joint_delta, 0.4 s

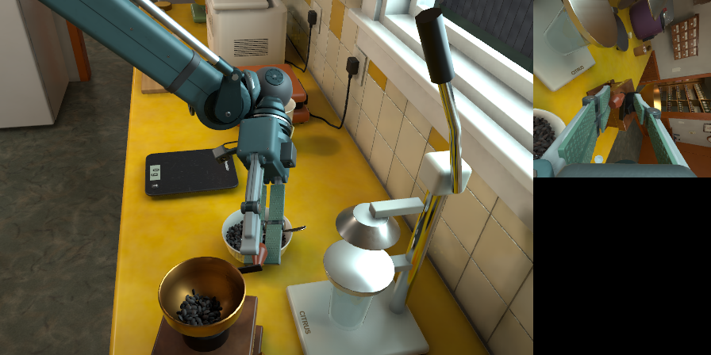R joints -7 39 134 -60 110 28, 819 -151 159, -23 -85 -47, -40 -35 85, 52. Torso joints 187. Camera 721 -634 682, 17 77 -61, 98 -20 3

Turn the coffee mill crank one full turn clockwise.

R481456514471502929499
